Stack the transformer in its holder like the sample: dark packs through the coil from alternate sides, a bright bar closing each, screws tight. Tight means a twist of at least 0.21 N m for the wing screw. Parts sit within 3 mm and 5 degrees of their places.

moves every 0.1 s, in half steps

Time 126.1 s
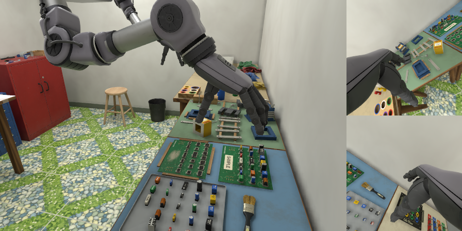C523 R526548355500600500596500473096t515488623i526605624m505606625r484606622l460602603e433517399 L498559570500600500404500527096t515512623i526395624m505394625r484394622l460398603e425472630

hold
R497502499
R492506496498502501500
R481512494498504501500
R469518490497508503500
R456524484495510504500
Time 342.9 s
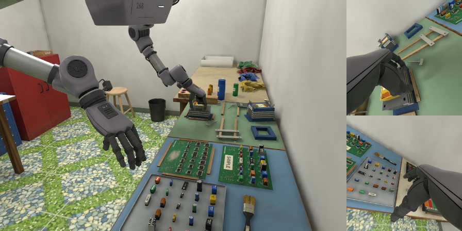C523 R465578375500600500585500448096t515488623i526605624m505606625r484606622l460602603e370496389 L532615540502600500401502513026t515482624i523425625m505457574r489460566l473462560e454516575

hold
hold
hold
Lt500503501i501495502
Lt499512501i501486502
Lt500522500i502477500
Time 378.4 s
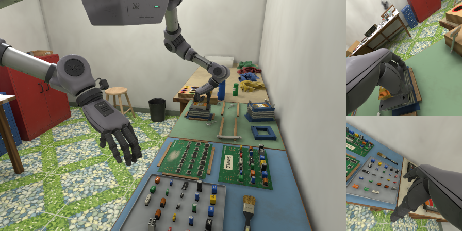C523 R462578378500600500586500449096t515488623i526605624m505606625r484606622l460602603e366496392 L540619567497600501599503486027t515482624i523425626m505457574r489460566l473462559e501532583

L503488509
L504478518
L504474518
L501478508
L501488502
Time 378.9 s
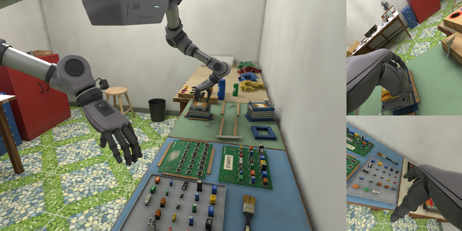C523 R462578378500600500586500449096t515488623i526605624m505606625r484606622l460602603e366496392 L541614570497600501599503486027t514482624i523425626m505457574r489460566l473462559e503525589

hold
Lt501500501
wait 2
Lt500503501i500496501
Lt499512501i501486502
Lt500522500i502478500
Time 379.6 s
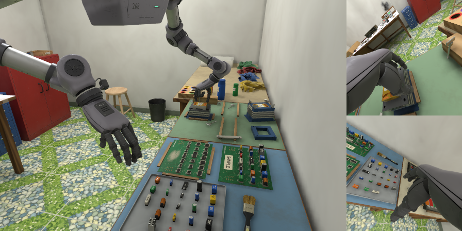C523 R462578378500600500586500449096t515488623i526605624m505606625r484606622l460602603e366496392 L541613570497600501599503486038t515490626i524415628m505457574r489460566l473462559e504525589

Lt500525498i502479498
Lt501519497i502484497
hold
Lt500503499
hold
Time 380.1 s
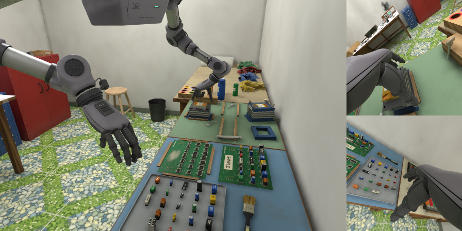C523 R462578378500600500586500449096t515488623i526605624m505606625r484606622l460602603e366496392 L541613570497600501599503486071t515512623i526395625m505457574r489460566l473462559e504525589

L501496497t500499500i500502500
L501484491500496500500t500495501i500505501
L505472483500492500500t500492501i499508501
L513472465500482500500t500490501i499509501
L518478444500470500500t500490500i499510500
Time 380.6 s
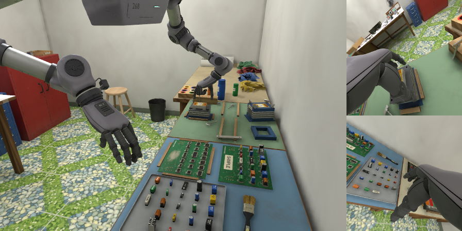C523 R462578379500600500586500449096t515488623i526605624m505606625r484606622l460602603e366496392 L542608564497600501600503496056t515502624i525405626m505457574r489460566l473462559e507521592

L521486424500458500500t500490496i499510495
L525494416498450501500t500489491i499511491
L527502409498444501500t500489487i500510487
L527506409500442500500t500490487i500509488
L526508408500442500500t500490492i500509493
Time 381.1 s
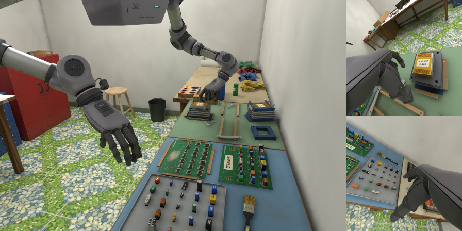C523 R462578378500600500586500449096t515488623i526605624m505606625r484606622l460602603e366496392 L549608540497600500589503545030t516485610i524423611m505457574r489460566l473462559e509528585

L526510408498440501500t500490497i499510497
L527512409497440499500t500498499i500502499r500500499
L525514412499440498500t500492498i499508497m500500498r500500497l500500498
L527518409500440500500t500499500i500502500m500500501r500501500l500500501
L526520408500440500500t500497500m500500501l500500501
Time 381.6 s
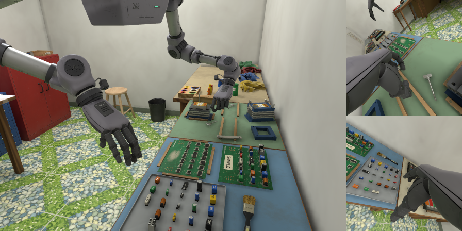C523 R462578378500600500586500449096t515488623i526605624m505606625r484606622l460602603e366496392 L556611515497600498551503586017t516476608i523432609m505457574r489460565l473463559e506539573

L525522406499440498500t500498500i500502500m500500501r500500501l500500501
L524524408499442498500t500491497i499509496m500500497r500500498l500500498
L524528415499446498500t500500501i500500501m500499500r500499500l500500499
L524530419499452498500t500502501i500497502m500500501r500500501l500500501
L520534431502460499500l500500501
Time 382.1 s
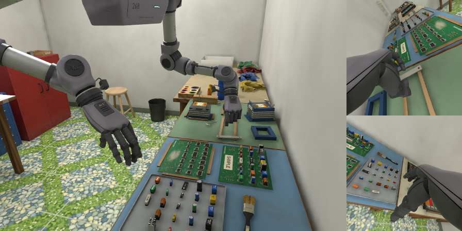C523 R462578378500600500586500449096t515488623i526605624m505606625r484606622l460602603e366496392 L562619491498600496503504600014t516474608i523433610m505456574r489460566l473463559e496550551

L514538446501470497500t500502500i500498500
L509534467501482497500
L503526486
L501514497499498498500
hold
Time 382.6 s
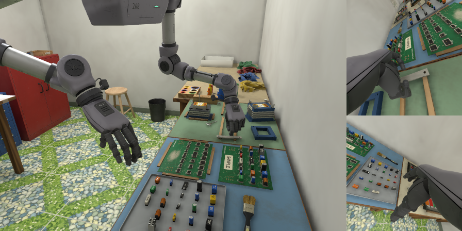C523 R462578378500600500586500449096t515488623i526605624m505606625r484606622l460602603e366496392 L564625485500600496492504600016t516475608i523432609m505457574r489460566l473462559e494553540

L500500500500500500500
hold
L500502500
L498516501
L499528498
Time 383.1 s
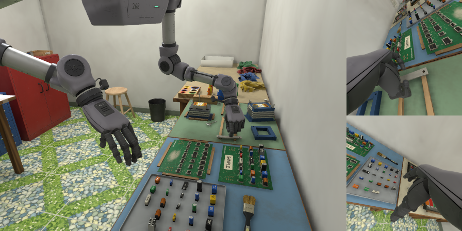C523 R462578378500600500586500449096t515488623i526605624m505606625r484606622l460602603e366496392 L564628485499600497492503600016t516475608i523432609m505457574r489460566l473462559e494553540

L499530496
L499524498
L498514501
hold
hold
L500500500t500497500i500503500
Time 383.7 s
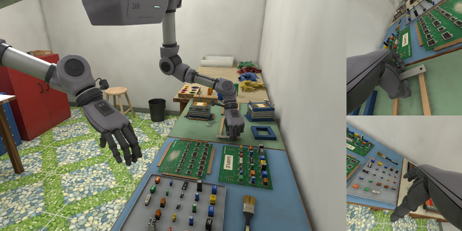C523 R462578378500600500586500449096t515488623i526605624m505606625r484606622l460602603e366496392 L564632484500600496492504600016t516475608i523432609m505457574r489460566l473462559e496554538

Lt500495500i500505500
hold
Li500505500
Li500505500
Lt500499500i500505500
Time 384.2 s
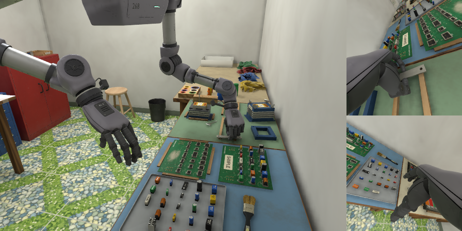C523 R462578378500600500586500449096t515488623i526605624m505606625r484606622l460602603e366496392 L564632484500600496492503600007t516470608i522439610m505457574r489460566l473462559e496554538

Lt500498500i500499500
Lt500499499i500502499m500500499r500500499
Lt501496498i500505497m500500497r500500497l500500498
Lt501494497i499508496
Lm500500497r500500497l500500497
Lt501492498i500508497m500500497r500500497
Lm500500497l500500498
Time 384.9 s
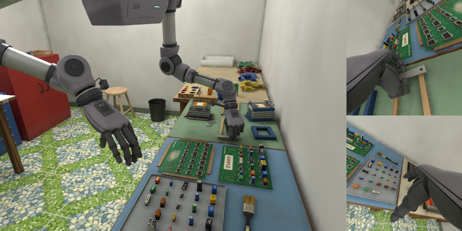C523 R462578378500600500586500449096t515488623i526605624m505606625r484606622l460602603e366496392 L564632484500600497492503600005t515469608i522441609m505457570r489460562l473462556e496554538

Lm500500497r500500497l500500498
Lt501492497m500500497r500500497l500500498
L500494500500498500500
L499480503m500500497r500499497l500499498
L499474509500490500500
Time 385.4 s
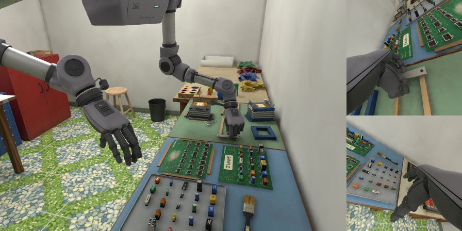C523 R462578378500600500586500449096t515488623i526605624m505606625r484606622l460602603e366496392 L563630484500600496491503600005t514469608i522441609m505457566r489460558l473462554e495554538

L498478518498480501500
L494486525498468501500m500499498r500499499l500499498
L493492532497456499500
L492494537496448499500
L491496539496448499500
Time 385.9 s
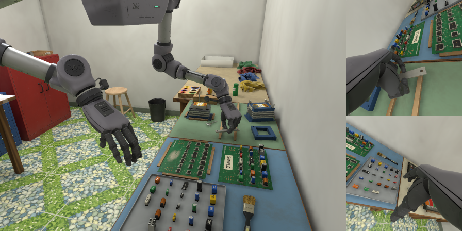C523 R462578378500600500586500449096t515488623i526605624m505606625r484606622l460602603e366496392 L562626492501600494458506591005t514469608i522441609m505456563r488458556l472461551e484551546

L493496534497452497500
L493498528499460496500
L495498521499472498500
L497500514499482498500
L501500508499490498500
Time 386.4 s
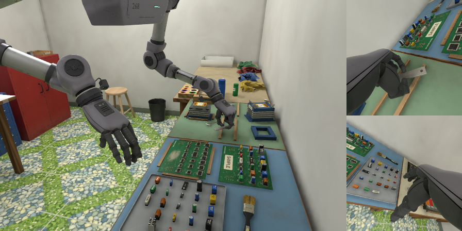C523 R462578378500600500586500449096t515488623i526605624m505606625r484606622l460602603e366496392 L561625499504600493431508572005t514469608i522441609m505456563r488458556l472461551e474548549

L499500503500496500500
hold
hold
B500499501
Lt503492497i499508496m500499499r500499500l500499500 B500493510
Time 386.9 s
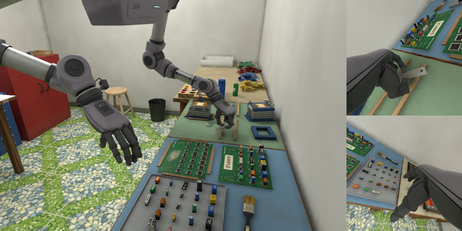C523 R462578378500600500586500449096t515488623i526605624m505606625r484606622l460602603e366496392 L561625499505600493430508571005t514469608i522441609m505456563r488458556l472461551e474548548

B500483527
B500472544
B499464556
B499461559
B500464555
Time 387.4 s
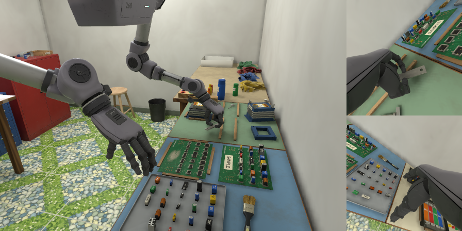C523 R472578365500600500594500466096t515488623i526605624m505606625r484606622l460602603e375496364 L547626502506600493418508557005t516469609i522443609m505455562r488457556l472460551e455548537

L503500501 B500471545
Lt502490495 B500481529
B500493511
hold
hold
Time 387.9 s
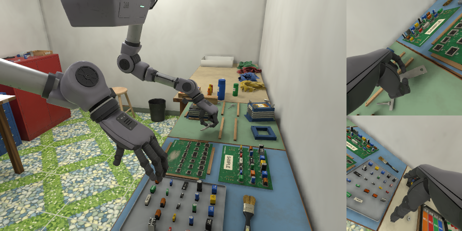C523 R478578361500600500596500473096t515488623i526605624m505606625r484606622l460602603e382496349 L543626503506600494414508551005t516469609i522443609m505455562r488457556l472460551e446548528

hold
hold
hold
L498490505500494500500
L494480513500486500500
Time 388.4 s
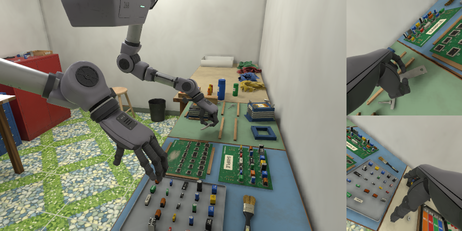C523 R478578361500600500596500472096t515488623i526605624m505606625r484606622l460602603e382496350 L542625504506600494413508549005t516469609i522443609m505455562r488457556l472460551e445548529

L488480519499478498500
L484482527499468498500
L482486532499456496500
L480486537499448496500
L476488539499442496500
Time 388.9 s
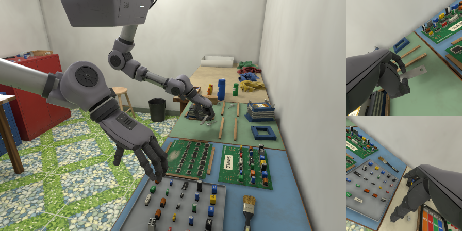C523 R478578361500600500596500472096t515488623i526605624m505606625r484606622l460602603e382496349 L538620513510599496401511511005t516469609i522443609m505455562r488457556l472460551e436544527

L476488541499440496500
L478490538500440494500i500506498
L478492538500438494500
L480494537501440496500
L480494539502440495500
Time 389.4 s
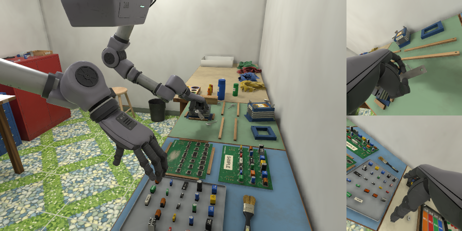C523 R478578361500600500596500472096t515488623i526605624m505606625r484606622l460602603e382496349 L532617524515599503411515456005t516469609i522443609m505455562r488457556l472460551e429541525

L480492539502440495500
L478494538501438496500
L480494537501438497500
L480494539503438497500
L480496539503438497500
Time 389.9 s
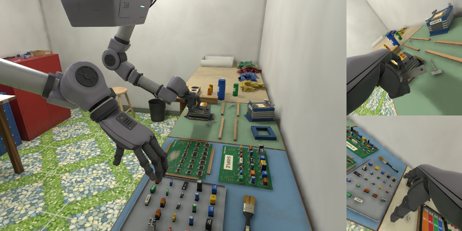C523 R478578361500600500596500472096t515488623i526605624m505606625r484606622l460602603e382496349 L526616535515598513450519415005t516469609i522443609m505455562r488457556l472460551e431543520

L479498542504440499500
L480498539504444499500
L483498534504450499500
L486502531503458501500
L490506525501470502500
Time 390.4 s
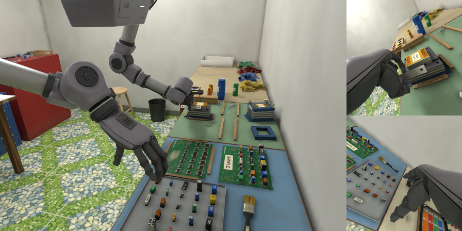C523 R478578361500600500596500472096t515488623i526605624m505606625r484606622l460602603e382496349 L521616545508597521493521403005t516469609i522443609m505455562r488457556l472460551e438547520

L495512521501482502500
L499518515
L501514508500498500500
hold
hold
hold
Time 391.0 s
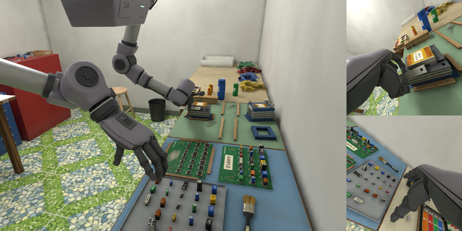C523 R478578361500600500596500472096t515488623i526605624m505606625r484606622l460602603e382496349 L521618548507597522499522402005t516469609i522443609m505455562r488457556l472460551e442548522

L500498500496502501500
L501498502491502503500
L502498506483502506500
L502498506477502508500
L502498506474502510500
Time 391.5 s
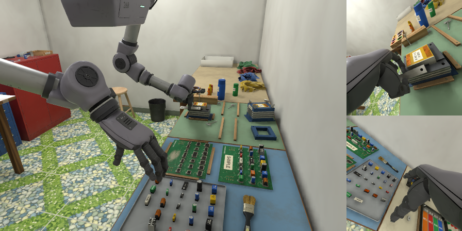C523 R478578361500600500596500472096t515488623i526605624m505606625r484606622l460602603e382496349 L521618548503599510497510401005t516469609i522443609m505455562r488457556l472460551e441547527

L502496506472504510500t502489494i500505498
L504496505474504510500
L502498506477504508500
L501502502485502505500
L501506502491500503500
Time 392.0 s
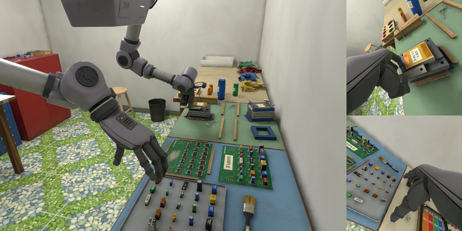C523 R478578361500600500596500472096t515488623i526605624m505606625r484606622l460602603e382496349 L521618549495599489494488401005t515469608i522442609m505455562r488457556l472460551e443544538

hold
hold
hold
Lt501492496i499505499
Lt501497499i500502500
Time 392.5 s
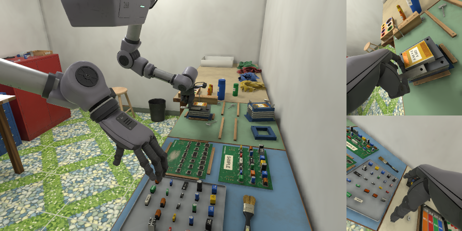C523 R478578361500600500596500472096t515488623i526605624m505606625r484606622l460602603e382496349 L521619549494599487494487401005t515469608i522442610m505455562r488457556l472460551e444544539

Lt500501500i500500499
Li500499500
Lt500501500
Lt500501500i500498500m500500501
Lt500504500i500494500m500501502r500501502l500501502
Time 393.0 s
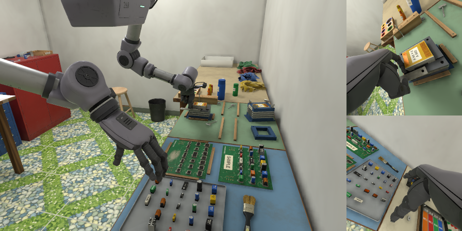C523 R478578361500600500596500472096t515488623i526605624m505606625r484606622l460602603e382496349 L521619548494599487494487401008t515470609i522440610m505455563r488457556l472460551e444544539

Lt500505500i501493500m500501506r500501505l500501504
Lt500503500r500503506l501502505
Li500496500m500500506r500502506l500502505
Li500497500m500500506r500501505l500501504
L500494500m500501505l500500503
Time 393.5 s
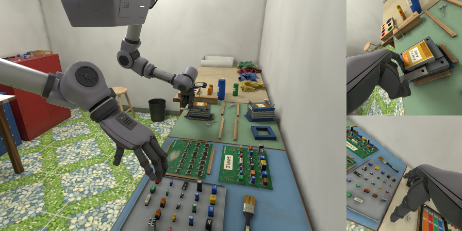C523 R478578361500600500596500472096t515488623i526605624m505606625r484606622l460602603e382496349 L521618548494599487494487401014t515474609i523433609m505456572r489460565l473462558e444544539

L500486500i500498501r500500502
L500484500i500500501m500500502l500500501
L500488500i500501500m500500501
L500494500
hold
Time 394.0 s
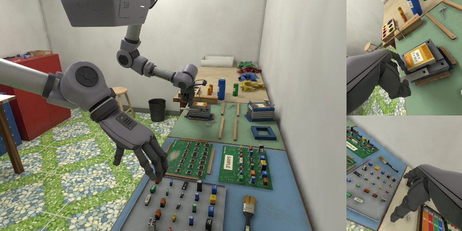C523 R478578361500600500596500472096t515488623i526605624m505606625r484606622l460602603e382496349 L521615549494599487494487401014t515474609i523433610m505456574r489460566l473462559e443544540

hold
L490500502502496495500t500497500i500503500
L480500503503492490500t500495500i499505500
L466504506505486485500
L458506509508480480500i499505500
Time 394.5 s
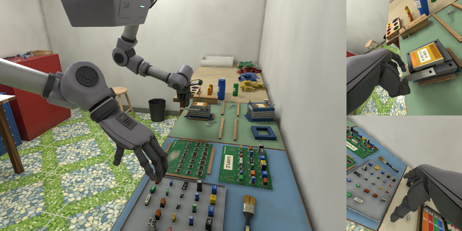C523 R478578361500600500596500472096t515488623i526605624m505606625r484606622l460602603e382496349 L516616550504599490501490401007t515470609i522438610m505456574r489460566l473462559e438542539

L452506509509476478500t500498500i499505500
L450506508509474478500i499505500
L452506509507476478500t500497500i499505500
L458508507507480478500t500497500i499505500
L472518506505486485500t500496500i499505500
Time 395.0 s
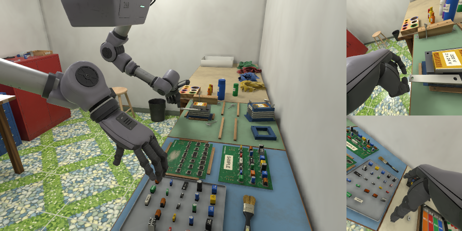C523 R478578361500600500596500472096t515488623i526605624m505606625r484606622l460602603e382496349 L505618553525597500521495402000t515466609i521446610m505456574r489460566l473462559e425536535

L489526500502492493500t500496500i499505500
L514520497501496497500t500496500
L528512494t500496500
L535506491t500495500
L536500489t500495499
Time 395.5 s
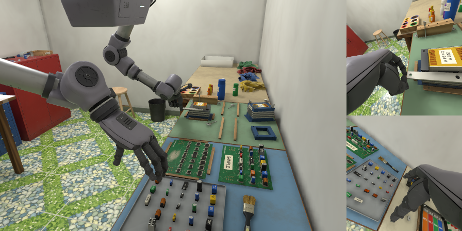C523 R478578361500600500596500472096t515488623i526605624m505606625r484606622l460602603e382496349 L510622551527596501523495403000t515460609i521449610m505456574r489460566l473462559e429539532

L537500491t501498498i500502498
L535500491t501498498i500504498m500500497r500499498l500500498
L528500494r500500497
L518500496m500500497r500500497l500500497
L508500497m500500497r500500497
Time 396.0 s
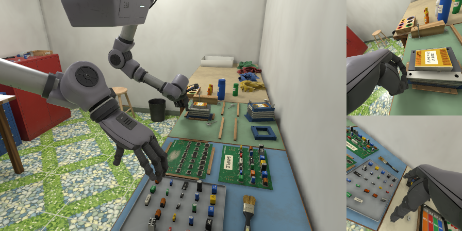C523 R478578361500600500596500472096t515488623i526605624m505606625r484606622l460602603e382496349 L517622549527596501523495403000t515460608i521450610m505456571r489460563l473462557e435543530

Lm500500497r500499498l500499498
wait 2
L502500499r500500499l500500499
hold
Li500502499
hold
Lt500498499
hold
L500498500
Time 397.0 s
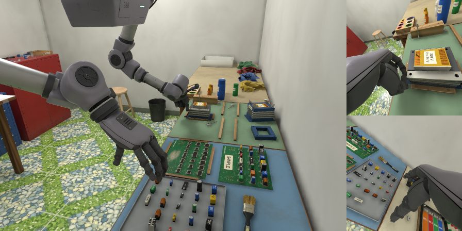C523 R478578361500600500596500472096t515488623i526605624m505606625r484606622l460602603e382496349 L518622549527596501523495403000t515460608i521450610m505456568r489459560l473462555e436543530

L492488503
L482478504
L484476504i500501499
L492478503
L498486501
